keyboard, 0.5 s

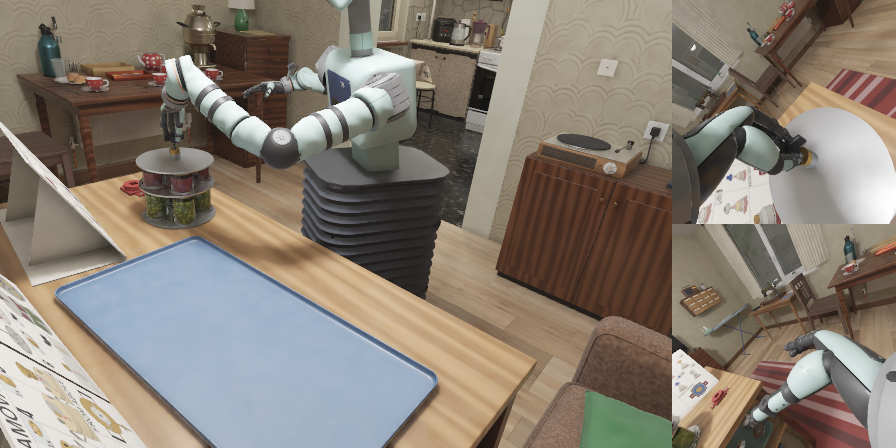R -263 384 1736, -46 29 -84, -85 11 51, 81, tips 13 -10 103, 18 89 104, 3 90 105. L -390 387 1189, 0 100 2, 69 1 -72, 15, tips 13 -24 105, 18 -51 105, 3 -52 105. Base. Camera 607, 4 45 89, 100 -8 0

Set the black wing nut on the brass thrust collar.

L> a1 f12 l1 x15 thumb -1 0 -1
